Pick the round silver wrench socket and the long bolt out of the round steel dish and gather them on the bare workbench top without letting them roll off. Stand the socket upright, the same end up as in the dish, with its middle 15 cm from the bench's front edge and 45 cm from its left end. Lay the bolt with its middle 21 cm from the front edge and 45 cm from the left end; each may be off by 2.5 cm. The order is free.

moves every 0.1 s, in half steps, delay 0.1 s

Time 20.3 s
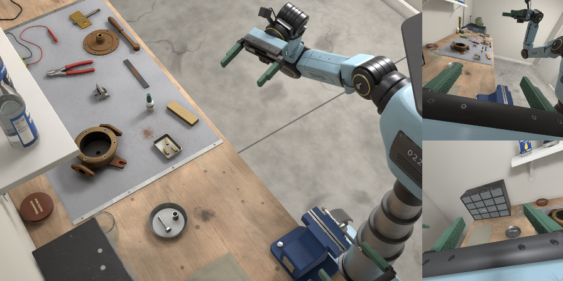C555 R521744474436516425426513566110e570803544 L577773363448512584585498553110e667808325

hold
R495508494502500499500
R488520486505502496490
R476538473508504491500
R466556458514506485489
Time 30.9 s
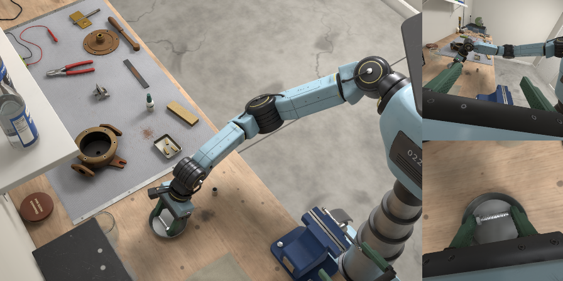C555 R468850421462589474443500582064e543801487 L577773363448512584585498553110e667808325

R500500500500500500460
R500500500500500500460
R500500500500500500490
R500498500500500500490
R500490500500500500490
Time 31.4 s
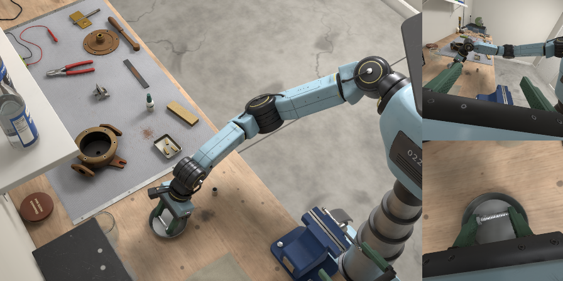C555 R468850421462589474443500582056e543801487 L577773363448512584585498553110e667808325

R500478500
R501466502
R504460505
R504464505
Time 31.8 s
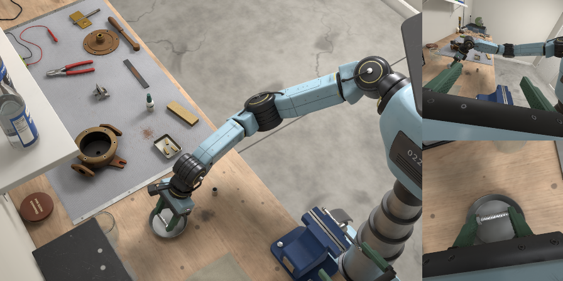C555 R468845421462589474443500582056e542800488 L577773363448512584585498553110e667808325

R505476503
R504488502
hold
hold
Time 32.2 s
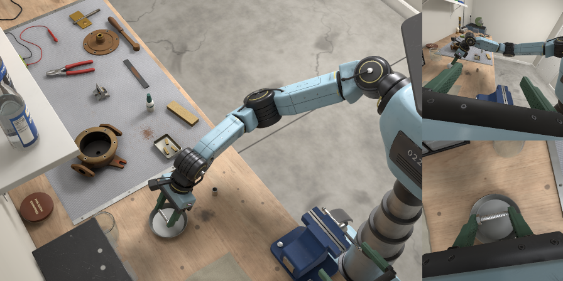C555 R469840422462589474443500582056e542798490 L577773363448512584585498553110e667808325

R512498508500502500500
R526498517500504500500e509516529
R545498530500508500500
R559498541500512500500
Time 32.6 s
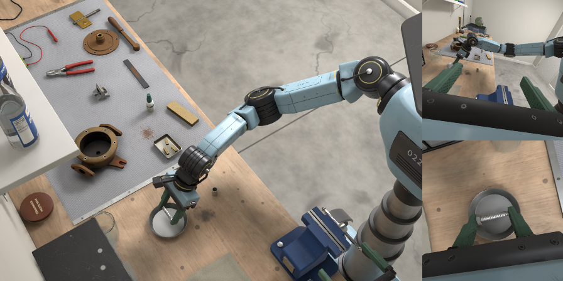C555 R473840425462589474445500584056e542800494 L577773363448512584585498553110e667808325

R569500549500514500500
R574504552500516500500
R567522547502514499500
R554540538500512497500
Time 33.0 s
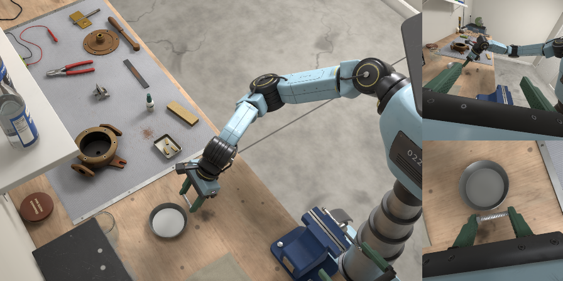C555 R488840436458588479454500589056e547803509 L577773363448512584585498553110e667808325

R532546522
R515540508
R504532502500502500500
R500522500
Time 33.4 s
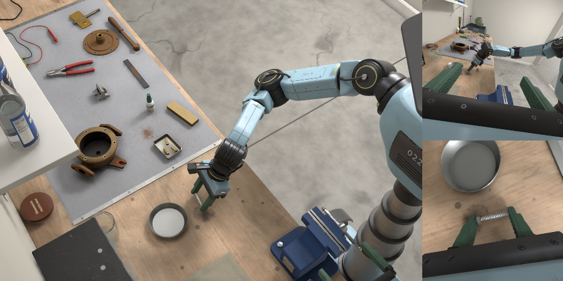C555 R493849440458589480458500591056e551806516 L577773363448512584585498553110e667808325

R500512500
hold
hold
R500504500502500499518
hold
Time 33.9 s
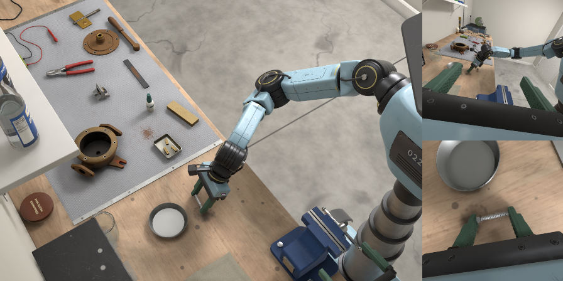C555 R493851440458588480459501591056e552807516 L577773363448512584585498553110e667808325

hold
hold
R498500504
R500488503
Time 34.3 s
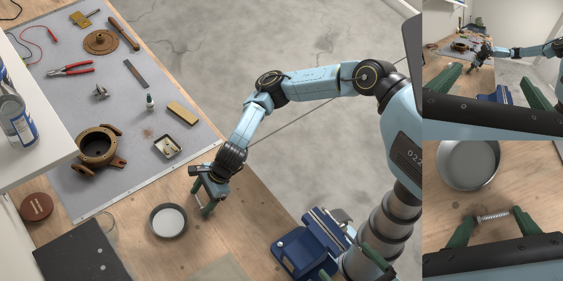C555 R494851439458589481459500591073e552807516 L577773363448512584585498553110e667808325

R501468502
R506442500
R510424505500500500513
R517416507
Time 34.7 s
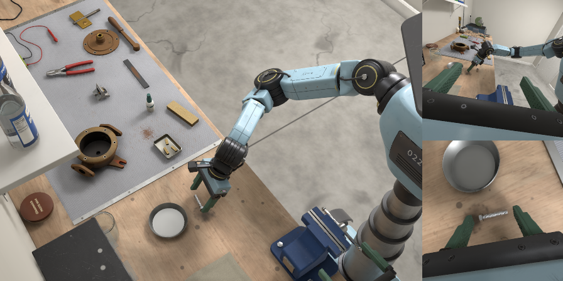C555 R494845440458589481459500591074e551805517 L577773363448512584585498553110e667808325

R522422510500500500522
R521440509
R515462505
R508480503
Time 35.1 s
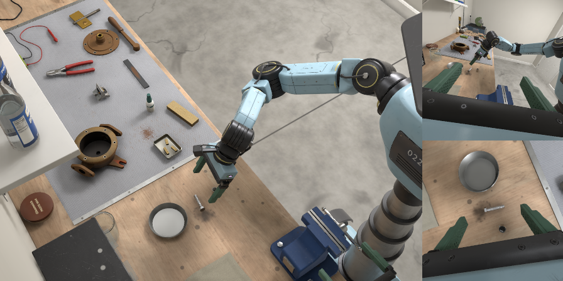C555 R498828442458589481459500591100e549799519 L577773363448512584585498553110e667808325

hold
hold
hold
hold
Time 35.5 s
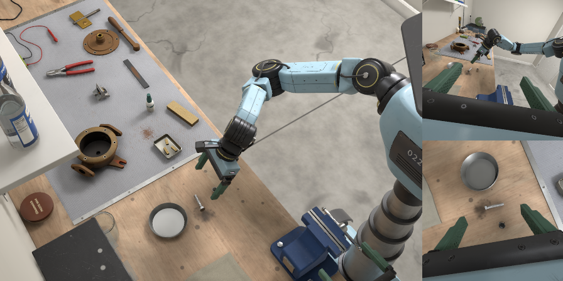C555 R499826442458589481459500591100e548798520 L577773363448512584585498553110e667808325

hold
hold
hold
hold
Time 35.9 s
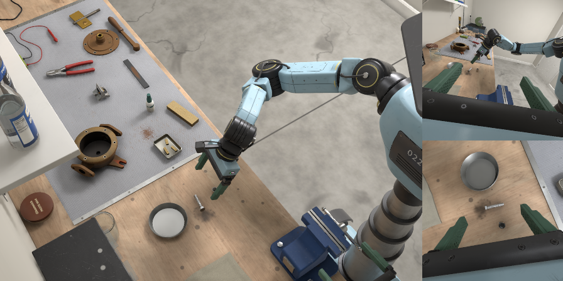C555 R499826442458589481459500591100e548799520 L577773363448512584585498553110e667808325

hold
hold
hold
hold
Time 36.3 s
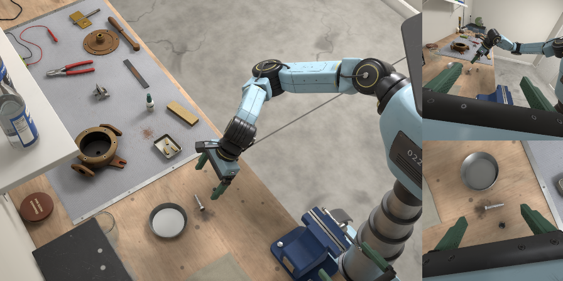C555 R499826442458589481459500591100e548799520 L577773363448512584585498553110e667808325

done
